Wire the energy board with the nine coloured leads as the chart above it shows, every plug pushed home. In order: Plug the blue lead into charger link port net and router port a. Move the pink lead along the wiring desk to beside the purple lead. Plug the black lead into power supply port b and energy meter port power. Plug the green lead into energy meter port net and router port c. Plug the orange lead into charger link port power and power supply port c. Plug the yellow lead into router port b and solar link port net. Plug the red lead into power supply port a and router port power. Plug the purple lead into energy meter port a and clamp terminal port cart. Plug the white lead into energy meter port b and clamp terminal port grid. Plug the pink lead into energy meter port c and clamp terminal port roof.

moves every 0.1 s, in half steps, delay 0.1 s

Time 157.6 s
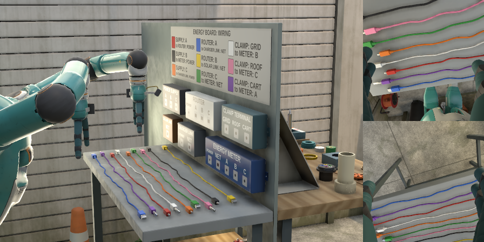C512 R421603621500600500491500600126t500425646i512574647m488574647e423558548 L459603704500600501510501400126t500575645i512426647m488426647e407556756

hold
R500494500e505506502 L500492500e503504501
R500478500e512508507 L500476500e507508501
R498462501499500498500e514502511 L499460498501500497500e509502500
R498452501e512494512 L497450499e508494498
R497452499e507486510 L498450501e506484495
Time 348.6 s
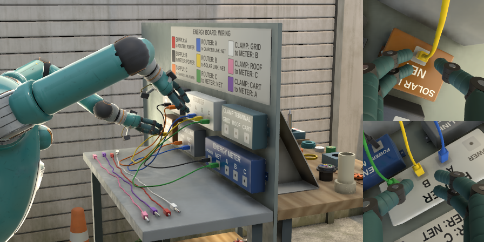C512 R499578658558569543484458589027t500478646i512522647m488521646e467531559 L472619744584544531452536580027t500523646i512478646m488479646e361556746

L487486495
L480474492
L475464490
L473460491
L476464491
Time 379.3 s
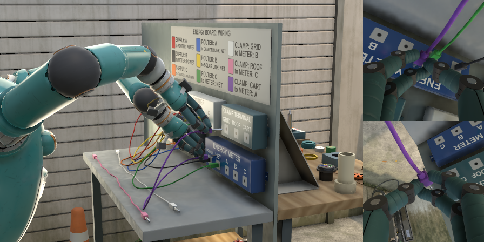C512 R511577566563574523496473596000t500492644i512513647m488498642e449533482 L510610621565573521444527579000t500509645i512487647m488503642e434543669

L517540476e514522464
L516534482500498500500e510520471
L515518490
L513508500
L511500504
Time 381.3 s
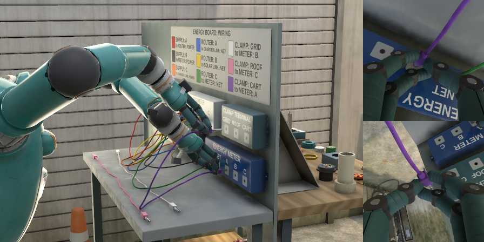C512 R511577565563574523496473596000t500491645i512513647m488498642e449533482 L520619617564573522443527578000t500508644i512487646m488505641e438552660

L518502509
L516500510
L517500512
L519500513
L520500515
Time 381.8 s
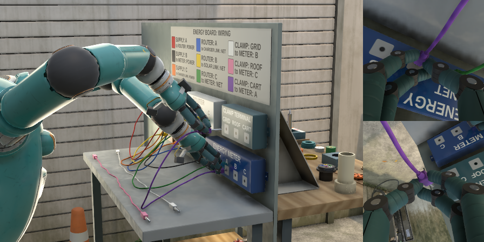C512 R510577565563574523496473596000t500491645i512512647m488498642e449533482 L522619618564574521443527578000t500507644i512487646m488506641e438553660

L522500514t500468477i500531483
L521502512
L519500511
L517500512
Lt500470479i500532483
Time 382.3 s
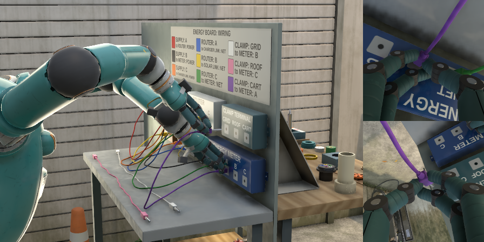C512 R511577565563574523496473596000t500491645i512512647m488498642e449533482 L525619619564574521443527578000t500507643i512487647m488506641e439554659

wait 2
L512500507t500483490i500517493m500507495
L506500504t500499500i500501500m500501500
L505502502t500501500i500499500m500499500
L505502502t500502500i500498500m500498500
L502502499t500502500i500497500m500496500
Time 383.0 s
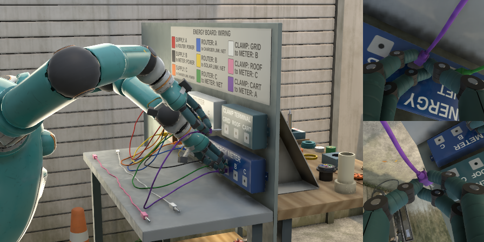C512 R511577566563574523496473596000t500491645i512512647m488498642e449533482 L525619619564573522443527578000t500509644i512485647m488504641e439554659

L498500496t500508500i500493499m500485502
Lt500509501i500492499m500481504
L498498496t500508501i500497499m500482504
L496498495m500485504
L494496496t500503501i500502501m500492503e499490498
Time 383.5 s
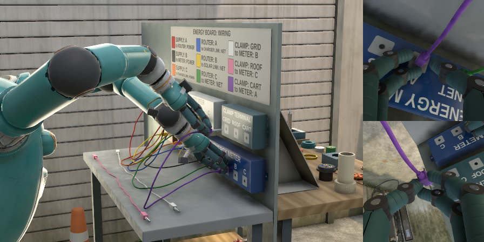C512 R511577566563574523496473596000t500491645i512512647m488498642e449533482 L525619618564573522443527578018t500518644i512478646m488488644e439554659

L490492498e498486501
L485488496e496486506
L476476491i500501500e494478507
L470466488e493470508
L467466487
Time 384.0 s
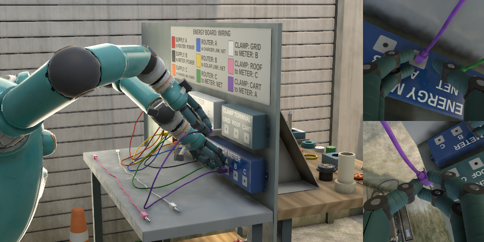C512 R511577566563574523496473596000t500491645i512512647m488498642e449533482 L521616617565573522443527578024t500521645i512480647m488480647e438550660

L469472490
L481482493
L495494498
hold
hold
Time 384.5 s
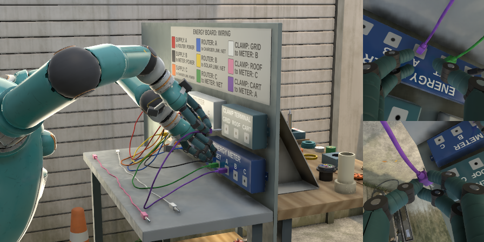C512 R511577566563574523496473596000t500491645i512512647m488498642e449533482 L515610615565573522443527578024t500521645i512480647m488480647e437545661

R510500506500498500500 L490490498
R520500515 L478478495
R535500523500496500500 L463462493498498501500
R547500529500496500500e523482534 L450450493499498503500
R551498533501494497500t500513494i500479490 L444440494501498502500
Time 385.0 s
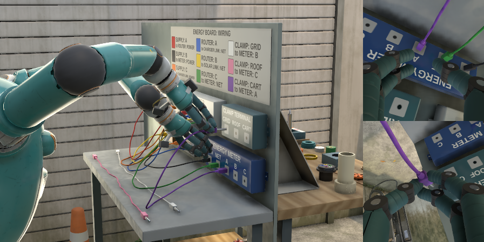C512 R516577568562574524495473596000t500491645i512512647m488498642e452532485 L510605614564573522443527577024t500521645i512480647m488480647e435541663

R549498532 L440438495501498502500e476450514
R538502524499496498500t500514493i500478489m500496498 L444444507e473452522
R526500517t500512494i500479490m500497498 L450450520498498501500e471456527
R512500507 L462466523499496503500e478474528
R504498503502500499500 L477476517
